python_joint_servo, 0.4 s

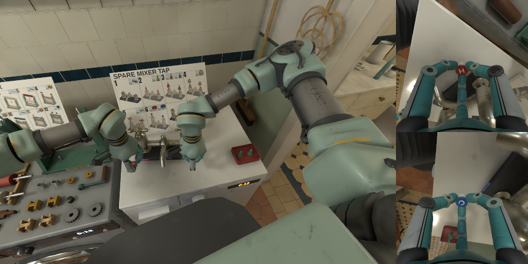R joints 95 32 -119 117 -120 76 -94, 417 -139 926, 0 0 -100, 93 -36 0, 18, tips 0 -18 146, 14 9 146, -15 8 146. L joints 79 23 -95 94 -131 97 96, 498 76 921, 0 0 -100, 60 80 0, 18, tips 0 16 146, 16 -9 146, -15 -8 146. Torso joints 451. Base. Head -22 49. Camera 100 -29 1484, 61 -25 -75, -38 -93 0
right.servo_j([1.658, 0.550, -2.085, 2.040, -2.101, 1.319, -1.635])
right.gripper.move(0.018)
right.move_thumb(0.000, -0.018, 0.146)
right.move_index(0.014, 0.009, 0.146)
right.move_middle(-0.015, 0.008, 0.146)
left.servo_j([1.377, 0.395, -1.659, 1.641, -2.288, 1.701, 1.680])
left.gripper.move(0.018)
left.move_thumb(0.000, 0.016, 0.146)
left.move_index(0.016, -0.009, 0.146)
left.move_middle(-0.015, -0.008, 0.146)
torso.move(0.451)
base.move(0.000, 0.000, 0.000)
head.move(-0.387, 0.850)

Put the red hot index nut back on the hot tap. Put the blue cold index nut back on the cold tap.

right.servo_j([1.878, 0.554, -2.037, 1.947, -1.839, 1.418, -2.098])
right.gripper.move(0.003)
right.move_thumb(0.000, -0.003, 0.138)
right.move_index(-0.004, -0.002, 0.134)
right.move_middle(0.005, -0.003, 0.134)
left.servo_j([1.483, 0.234, -1.517, 1.546, -2.300, 1.952, 2.239])
left.gripper.move(0.003)
left.move_thumb(0.000, 0.001, 0.138)
left.move_index(-0.004, 0.003, 0.134)
left.move_middle(0.006, 0.003, 0.134)
head.move(-0.386, 0.849)
